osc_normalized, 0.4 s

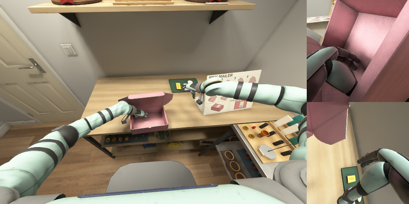R 524 -260 213, 29 -17 -94, 78 61 13, 79, tips 13 -7 104, 18 85 105, 3 85 105. L 486 59 17, 28 1 -96, -1 100 1, 51, tips 12 -10 104, 19 -77 105, 3 -69 105. Base. Head -4 49. Camera 74 -6 678, 64 -4 -77, -6 -100 0

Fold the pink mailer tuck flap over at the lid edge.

[0.382, -0.168, -0.218, -0.281, 0.027, -0.278, -0.94, 0.000, 0.000, 0.000, 0.000, 0.000, 0.000, 0.000, -0.009, 0.000, 0.139, 0.054, 0.000, 0.012, 0.004, -0.028, -0.06, 0.000, 0.000, 0.000, -0.009, 0.040, -0.009, 0.000, 0.000, 0.000, 0.000, 0.000, 0.000, 0.000, 0.000]
